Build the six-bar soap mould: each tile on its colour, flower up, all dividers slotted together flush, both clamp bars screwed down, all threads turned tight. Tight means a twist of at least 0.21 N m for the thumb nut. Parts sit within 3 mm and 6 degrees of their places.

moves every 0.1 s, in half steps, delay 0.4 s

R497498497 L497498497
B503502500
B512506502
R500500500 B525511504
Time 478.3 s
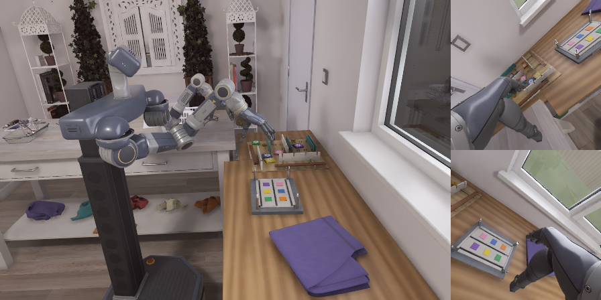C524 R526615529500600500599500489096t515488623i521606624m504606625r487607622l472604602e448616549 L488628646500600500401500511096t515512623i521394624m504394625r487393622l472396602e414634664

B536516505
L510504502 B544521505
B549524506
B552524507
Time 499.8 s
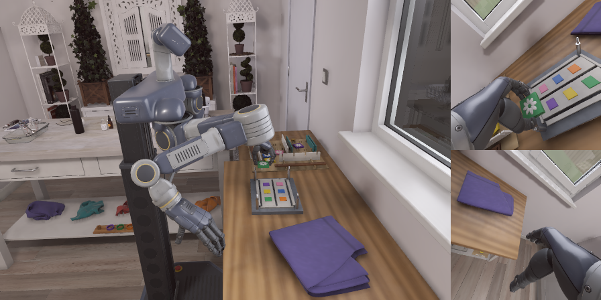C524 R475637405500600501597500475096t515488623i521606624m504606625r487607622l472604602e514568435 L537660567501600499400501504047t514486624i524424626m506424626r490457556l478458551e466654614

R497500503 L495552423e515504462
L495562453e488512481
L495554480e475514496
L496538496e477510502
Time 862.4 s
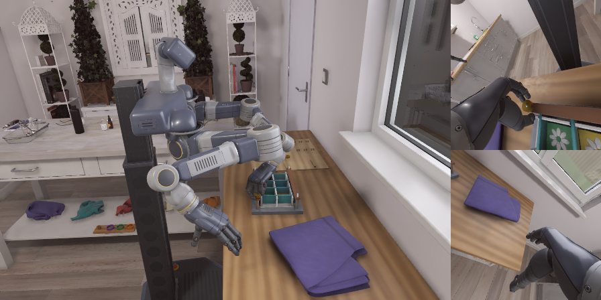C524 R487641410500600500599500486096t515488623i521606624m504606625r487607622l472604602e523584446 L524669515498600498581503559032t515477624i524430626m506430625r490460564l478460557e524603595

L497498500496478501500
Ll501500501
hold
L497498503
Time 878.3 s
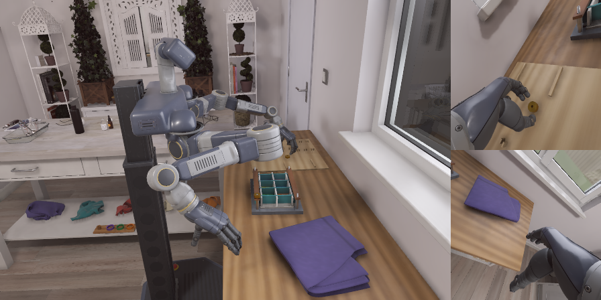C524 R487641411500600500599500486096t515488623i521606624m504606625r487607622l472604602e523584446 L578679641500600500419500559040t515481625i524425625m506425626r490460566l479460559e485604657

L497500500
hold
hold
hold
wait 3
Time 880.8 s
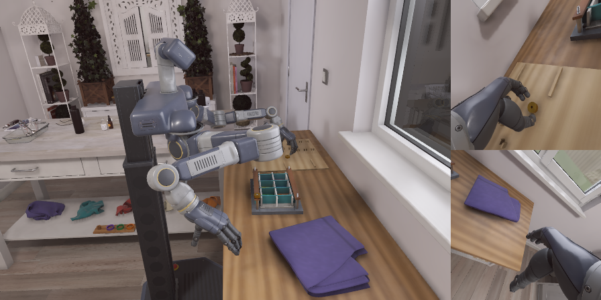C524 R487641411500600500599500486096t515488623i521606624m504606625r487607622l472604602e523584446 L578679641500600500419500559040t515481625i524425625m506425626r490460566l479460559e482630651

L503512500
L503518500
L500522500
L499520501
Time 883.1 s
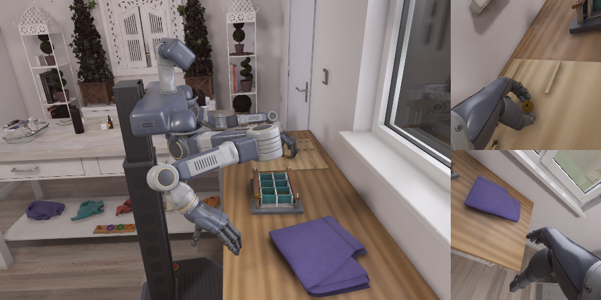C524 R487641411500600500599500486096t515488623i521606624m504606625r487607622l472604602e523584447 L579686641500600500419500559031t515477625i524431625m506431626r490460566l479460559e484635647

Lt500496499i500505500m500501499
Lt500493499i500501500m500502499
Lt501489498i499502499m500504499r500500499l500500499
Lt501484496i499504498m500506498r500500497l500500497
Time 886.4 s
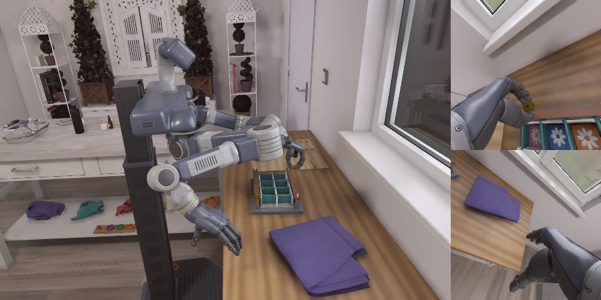C524 R487641410500600500599500486096t515488623i521606624m504606625r487607622l472604602e523584446 L569656547500600500406500465020t515473625i524438625m507438626r490458556l478458551e515627612

L489526426499478499500
L493536460
L498534486500498500500
L499520499
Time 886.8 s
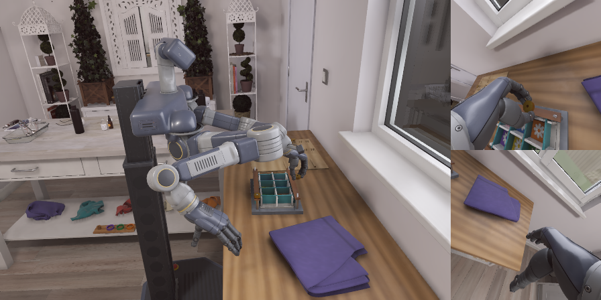C524 R487641410500600500599500486096t515488623i521606624m504606625r487607622l472604602e523584447 L566655521500600500419500441020t515473625i524438625m507438626r490458556l478458551e520620582

L499506501
hold
hold
hold
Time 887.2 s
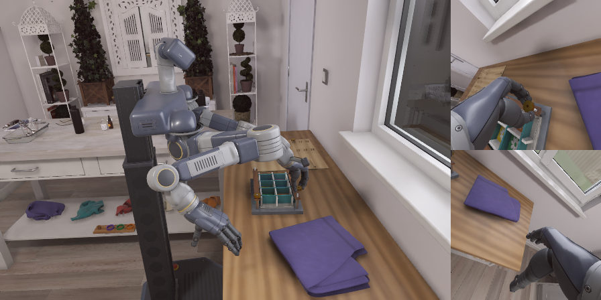C524 R487641410500600500599500486096t515488623i521606624m504606625r487607622l472604602e523584447 L565662513500600500424500435020t515473625i524438625m507438626r490458556l478458551e517620568

L497498503
hold
hold
hold
hold
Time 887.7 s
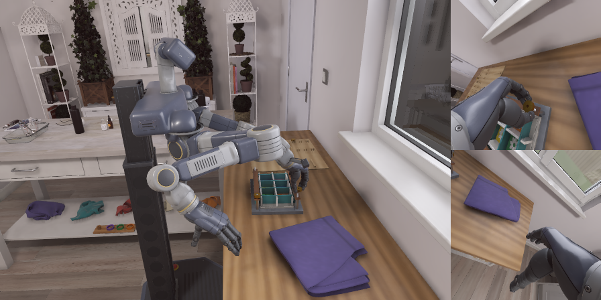C524 R487641410500600500599500486096t515488623i521606624m504606625r487607622l472604602e523584447 L565662513500600500423500436020t515473625i524438625m507438626r490458556l478458551e517621568

hold
hold
L497498503
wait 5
L497500503
L497504503
L497508503
L496508501
L496506501
L497504503
L497504503
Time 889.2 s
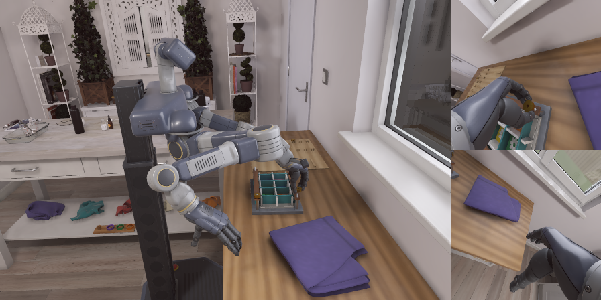C524 R487641410500600500599500486096t515488623i521606624m504606625r487607622l472604602e523584447 L565663513500600500423500436020t515473625i524438625m507438626r490458556l478458551e517621568

L499504501
L499506501
L497508503
L499508501
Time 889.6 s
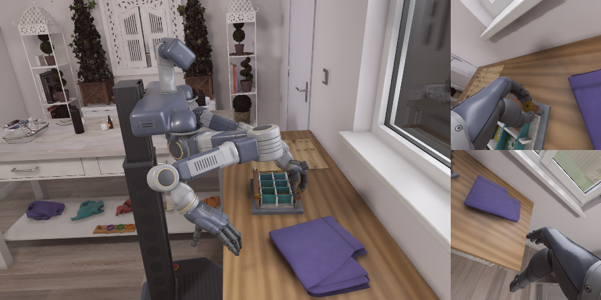C524 R487641410500600500599500486096t515488623i521606624m504606625r487607622l472604602e523584447 L565665513500600500423500436020t515473625i524438625m507438626r490458556l478458551e516623569

L499510501
L497508503
L497504503
hold
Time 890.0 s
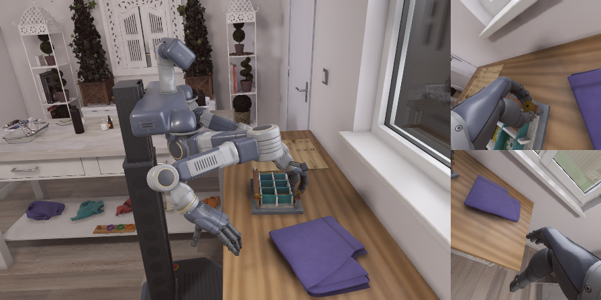C524 R487641410500600500599500486096t515488623i521606624m504606625r487607622l472604602e523584447 L565666513500600500423500436020t515473625i524438625m507438626r490458556l478458551e516623568

hold
hold
hold
hold
L499498501
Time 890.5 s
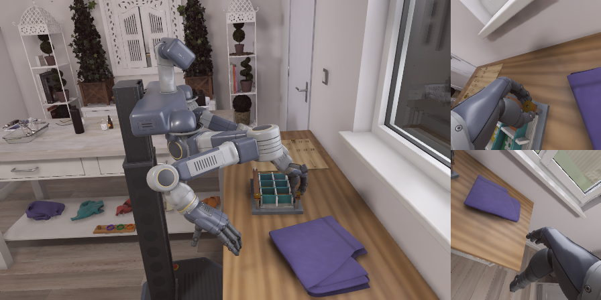C524 R487641410500600500599500486096t515488623i521606624m504606625r487607622l472604602e523584447 L565668513500600500423500436020t515473625i524438625m507438626r490458556l478458551e516624568

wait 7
L499502501500520497500t502486497m499506498r500499500
L499504501503544494500t502487497i499505498
L499504501502574496500t501488497
L499504501500600497500m500505498e511518607
L499504501500614500500
L499504501500614500500t501484496i499506498m500506497e496510606
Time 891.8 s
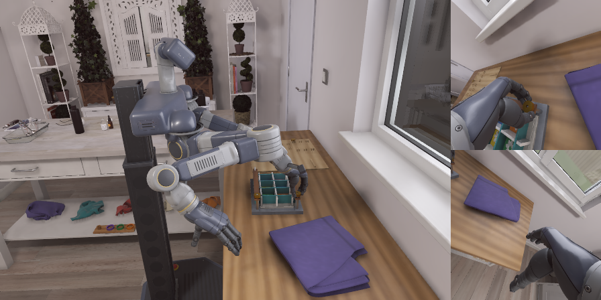C524 R487641410500600500599500486096t515488623i521606624m504606625r487607622l472604602e523584447 L565668513501600501417502444020t516473625i524438625m506438626r490458556l478458551e516625570

L497502500499604499500t501482496i499507498m500507498
L497502500499594499500t500481495i499508498m500507497e497488568
L497502500499588499500t500481495m500508497
L497502500499584501500t500482495
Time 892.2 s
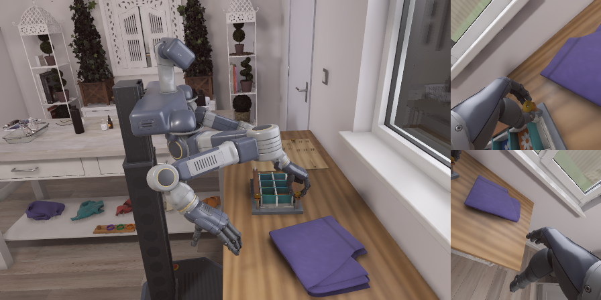C524 R487641411500600500599500486096t515488623i521606624m504606625r487607622l472604602e524584447 L565668512503600499403503526020t516474625i524438625m506439625r490457556l478458551e517628596

L499502501499582501500t500484496i499507498m500507497
L497502500499582499500t500485497
L496502501499582499500t500486497i499506498m500506498
L496502501499582501500t500487497
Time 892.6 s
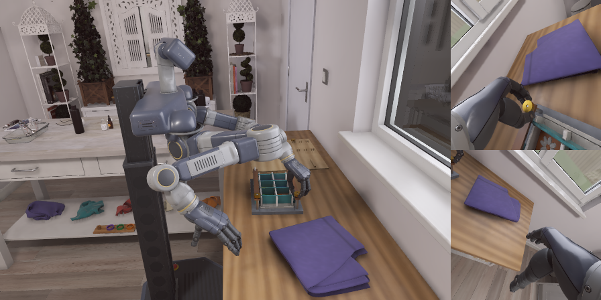C524 R487641410500600500599500486096t515488623i521606624m504606625r487607622l472604602e523584447 L565668512501600498441503580019t516473625i524438625m506439625r490457556l478458551e517626606

L496502501499578501500t499489497i499505498m500505498
L496504501500570500500t499490498i499504499
L496504501500566500500
L496502501499558501500t499488497i499506498m499506498
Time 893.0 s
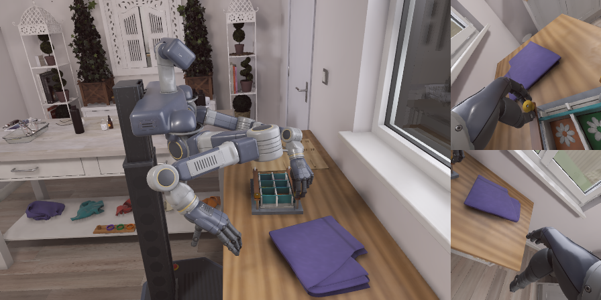C524 R487641410500600500599500486096t515488623i521606624m504606625r487607622l472604602e523584447 L565668512500600497490503599020t516473625i524438625m506438626r490457556l478458551e518626602

L496502501499536501500t500487497
hold
hold
L494502503500498500500
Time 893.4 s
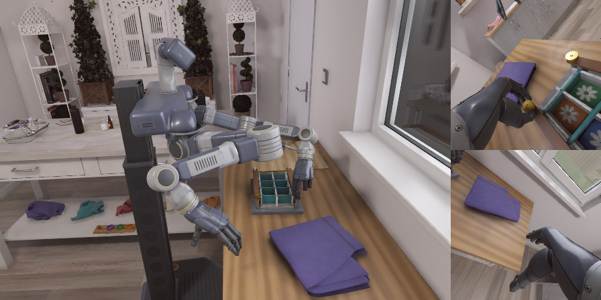C524 R487641410500600500599500486096t515488623i521606624m504606625r487607622l472604602e523584447 L565668512498600497541504591020t516473625i524438625m506438625r490457556l478458551e520621587

L496502504500488500500t500494499i499503499m500503499e502508526
L496502504499474499500t500501500i500499500m500500499
L497502506499452499500t500502500i500498500m500499500
L497502506500432500500t501503500i500497500m500498500
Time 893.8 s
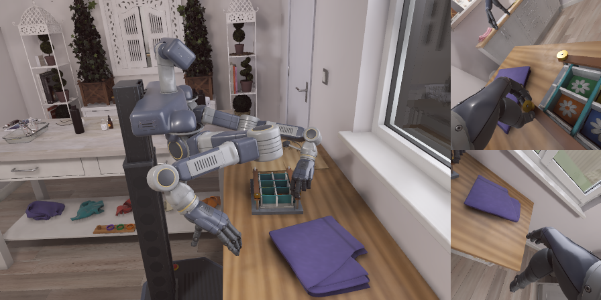C524 R487641411500600500599500486096t515488623i521606624m504606625r487607622l472604602e523584447 L565668512498600497550504587020t516473625i524438625m505439625r490457556l478458551e521617579

L498500504500422500500t501504500i500496500m500497500e485528579
L497500503499418501500t500505499i500494500m500494499r500501502l500501502
L496500501497416500500i500494500m500493499r500503503l501502503e482526549
L494500500497416500500i500497500m501496500r500502506l501502506e476548519
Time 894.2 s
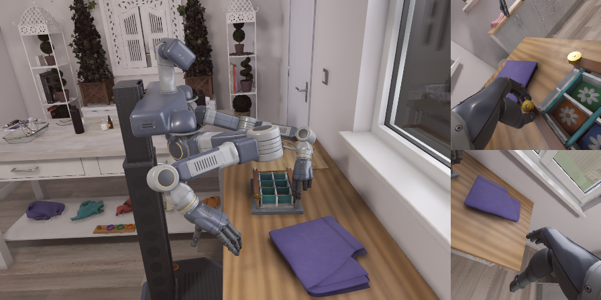C524 R487641410500600500599500486096t515488623i521606624m504606625r487607622l472604602e523584447 L564668512500600496525504597024t515475625i524436625m505436626r490457556l478458551e520622590

L496498498497414500500t500501500r500501504e472560490
L497498500500410500500t500499500r500500503l500500503
L499498501500406500500t500497500r500500502l500500502
L499498501500402500500r500500502l500500502
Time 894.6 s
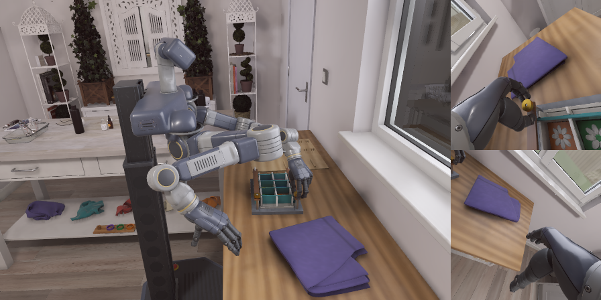C524 R487641411500600500599500486096t515488623i521606624m504606625r487607622l472604602e523584447 L564669513502600496464504593035t515479624i524430625m506429625r490459559l479460553e517627605

L499498501500398500500r500500502
L499500501503396500500r500500502
L499500501503394500500r500500502e506476394
L497498500500394500500l500501501
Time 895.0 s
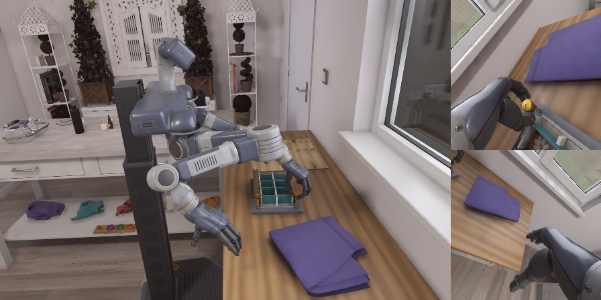C524 R487641410500600500599500486096t515488623i521606624m504606625r487607622l472604602e523584446 L564669513504600497413505548034t515478624i524429625m506429625r490460563l479460558e513636601

L497496500500396500500
L496498501501402501500
L496498501501422501500
L496500501501440501500
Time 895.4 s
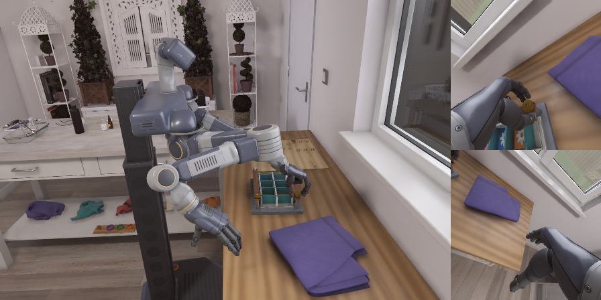C524 R487641410500600500599500486096t515488623i521606624m504606625r487607622l472604602e523584447 L565669513505600500404504472033t515477624i524429625m506429625r490460566l479460559e514635582

L497500503500448500500
L497498503500454500500
L494498503500472500500
hold
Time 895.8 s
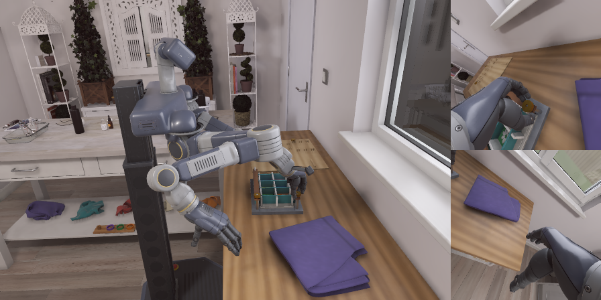C524 R487641410500600500599500486096t515488623i521606624m504606625r487607622l472604602e523584447 L565668512503600503442504419033t515477624i524429625m506429625r490460566l478461560e511627560

hold
hold
L498498504
hold
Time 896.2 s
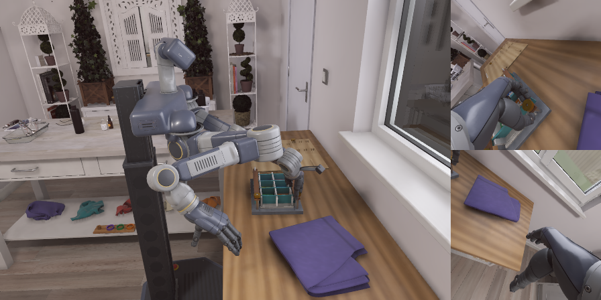C524 R487641410500600500599500486096t515488623i521606624m504606625r487607622l472604602e523584447 L564668512502600504466504406033t515477624i524429625m506429625r490460566l478461560e506618547

L498498504
hold
hold
hold
L497498503500504500500t500496500i500504500m500505500
